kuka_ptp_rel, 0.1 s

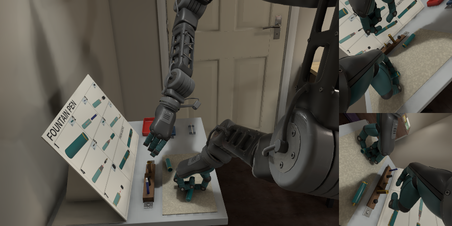R joints 43 44 -105 105 -15 -28 27, 368 -74 81, 51 -5 -86, 10 100 0, 11, tips 18 29 107, 18 65 108, 6 43 74, -10 40 67. L joints 17 26 -93 93 -24 -61 90, 258 13 -5, 0 0 -100, -97 25 0, 3, tips 18 -34 106, 19 -59 107, 6 -44 69, -10 -40 60. Torso joints 575. Base. Camera 309 643 559, 0 -90 -44, -100 3 -6

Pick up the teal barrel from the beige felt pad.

R: PTP_REL {A1 -0.08, A2 -0.03, A3 0.02, A4 -0.04, A5 -0.07, A6 0.00, A7 0.04}
R: GRIP(10.6)
L: PTP_REL {A1 -2.12, A2 0.01, A3 2.56, A4 -0.01, A5 -0.89, A6 0.68, A7 -1.82}
L: GRIP(0.0)
